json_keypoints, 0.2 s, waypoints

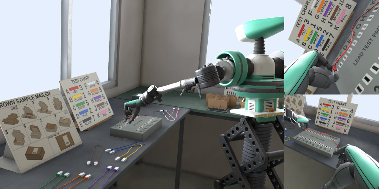R 299 238 198, -36 35 -87, 69 73 1, 72, tips 15 -12 123, 15 106 124, 6 44 75, -10 40 66, -21 39 60. L 275 667 88, 0 34 -94, -90 -40 -15, 1, tips 19 -37 125, 16 -60 127, 6 -45 62, -10 -44 55, -22 -42 50. Base. Camera -1364 1530 635, 85 -49 -21, -49 -87 6
{"right": {"points": [341.8, 195.4, 302.1, 267.5, 204.2, 197.6, 330.8, 270.9, 198.7], "thumb": [15.1, -12.3, 123.0], "index": [15.5, 105.5, 123.8], "middle": [5.9, 43.9, 74.6], "ring": [-10.2, 40.0, 66.4], "little": [-21.0, 39.3, 60.0]}, "left": {"points": [275.5, 625.3, 201.1, 266.0, 662.4, 86.9, 284.7, 670.6, 89.9], "thumb": [19.3, -37.0, 124.7], "index": [16.0, -59.7, 126.7], "middle": [6.4, -45.4, 62.0], "ring": [-10.1, -43.6, 55.1], "little": [-22.4, -42.4, 50.2]}, "base": [0.0, 0.0, 0.000]}

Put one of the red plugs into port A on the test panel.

{"right": {"points": [342.3, 195.3, 301.6, 268.0, 204.1, 197.2, 331.2, 270.8, 198.2], "thumb": [14.9, -12.0, 123.1], "index": [15.7, 105.6, 124.2], "middle": [5.9, 43.9, 74.5], "ring": [-10.2, 40.3, 66.3], "little": [-21.4, 39.3, 60.2]}, "left": {"points": [288.9, 590.8, 181.7, 263.7, 652.7, 81.5, 282.5, 659.4, 82.9], "thumb": [21.8, -55.0, 118.2], "index": [17.5, -45.2, 122.2], "middle": [6.4, -45.0, 62.5], "ring": [-10.2, -43.3, 55.2], "little": [-21.8, -41.9, 50.7]}, "base": [-0.1, -0.1, 0.000]}
